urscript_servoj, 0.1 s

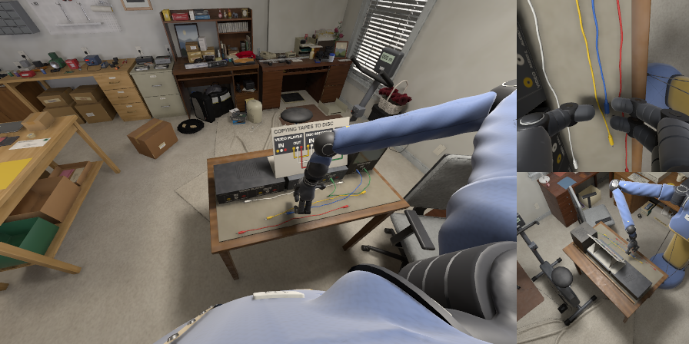R joints 95 61 -123 130 -59 -14 -17, 517 -307 77, 2 12 -99, -99 17 0, 23, tips 0 -23 158, 15 22 160, -15 22 160. Torso joints 777. Base. Camera 132 -25 811, 65 -15 -75, -23 -97 0
servoj([1.6640, 1.0618, -2.1497, 2.2661, -1.0318, -0.2421, -0.3006])
rq_move(217)
set_thumb([0.000, -0.023, 0.158])
set_index([0.015, 0.022, 0.160])
set_middle([-0.015, 0.022, 0.160])
set_torso([0.777])
set_base([0.000, 0.000, 0.0000])

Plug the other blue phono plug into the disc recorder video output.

servoj([1.6352, 1.0125, -2.1568, 2.2558, -1.0104, -0.2544, -0.3938])
set_thumb([0.000, -0.024, 0.159])
set_torso([0.780])
set_base([0.000, 0.000, 0.0005])
